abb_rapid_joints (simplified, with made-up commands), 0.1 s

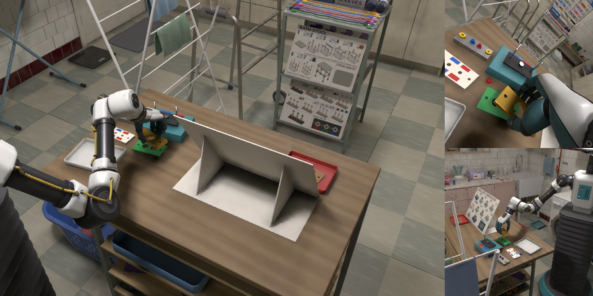R joints 12 39 108 23 -83 31, 483 -432 89, -1 1 -100, 93 -37 -1, 41, tips 15 19 124, 21 77 126, 4 75 125, -12 73 121, -27 73 109. Torso joints 360. Base. Camera -612 -786 993, 76 7 -65, 9 -100 -1
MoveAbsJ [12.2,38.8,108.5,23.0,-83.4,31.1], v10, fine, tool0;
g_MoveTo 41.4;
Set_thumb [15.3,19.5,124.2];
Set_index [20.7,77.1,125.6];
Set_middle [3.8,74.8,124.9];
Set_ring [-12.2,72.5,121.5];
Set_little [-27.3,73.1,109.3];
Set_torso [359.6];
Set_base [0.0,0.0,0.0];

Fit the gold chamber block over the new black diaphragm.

MoveAbsJ [25.1,34.3,97.9,22.0,-85.6,21.1], v600, fine, tool0;
g_MoveTo 26.9;
Set_thumb [17.0,38.8,119.9];
Set_index [20.2,62.2,123.2];
Set_middle [4.1,70.3,124.2];
Set_ring [-12.1,71.6,121.3];
Set_little [-27.3,73.6,109.2];
